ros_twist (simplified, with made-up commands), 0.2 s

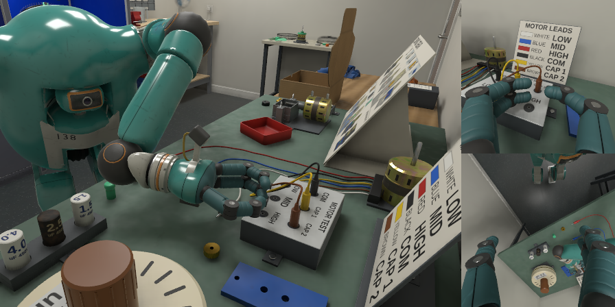R 355 -110 333, 0 0 -100, 0 100 0, 126, tips 0 -75 146, 12 74 147, -12 74 147. L 737 153 77, 72 69 -8, 69 -71 8, 18, tips 0 18 129, 12 -17 131, -12 -17 130. Base. Camera 1033 -115 338, -75 50 -44, 53 84 5

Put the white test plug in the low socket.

right_twist: {linear: {x: 0.000, y: 0.000, z: 0.000}, angular: {x: 0.00, y: 0.00, z: 0.00}}
right_gripper: {position: 0.126}
right_thumb: {thumb_x: 0.000, thumb_y: 0.000, thumb_z: 0.000}
right_index: {index_x: 0.000, index_y: 0.000, index_z: 0.000}
right_middle: {middle_x: 0.000, middle_y: 0.000, middle_z: 0.000}
left_twist: {linear: {x: -0.068, y: -0.036, z: 0.035}, angular: {x: -0.68, y: 0.09, z: 0.33}}
left_gripper: {position: 0.018}
left_thumb: {thumb_x: 0.000, thumb_y: 0.000, thumb_z: 0.000}
left_index: {index_x: 0.000, index_y: 0.000, index_z: 0.000}
left_middle: {middle_x: 0.000, middle_y: 0.000, middle_z: 0.000}
cmd_vel: {linear: {x: 0.000, y: 0.000}, angular: {z: 0.00}}
